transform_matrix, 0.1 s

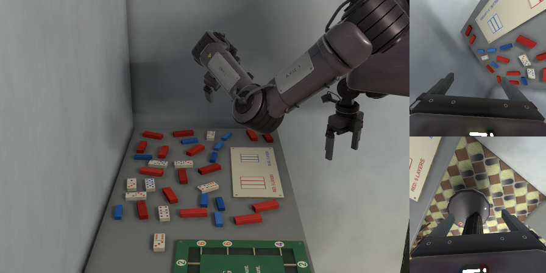R 166 -244 106, 0 0 -100, -49 -87 0, 110. L 537 -174 288, 25 -67 -70, 37 73 -57, 110. Base. Camera -34 1266 813, 36 -84 -41, -92 -40 0
right matrix: 0.874 -0.487 0.000 0.166 -0.487 -0.874 0.002 -0.244 -0.001 -0.001 -1.000 0.106; gripper: 0.110
left matrix: -0.892 0.374 0.252 0.537 0.116 0.730 -0.673 -0.174 -0.436 -0.571 -0.695 0.288; gripper: 0.110
base: 0.000 0.000 0.000

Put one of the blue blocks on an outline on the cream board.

right matrix: 0.874 -0.487 0.000 0.166 -0.487 -0.874 0.001 -0.244 -0.001 -0.001 -1.000 0.106
left matrix: -0.910 0.248 0.331 0.554 -0.005 0.793 -0.609 -0.133 -0.414 -0.556 -0.721 0.251
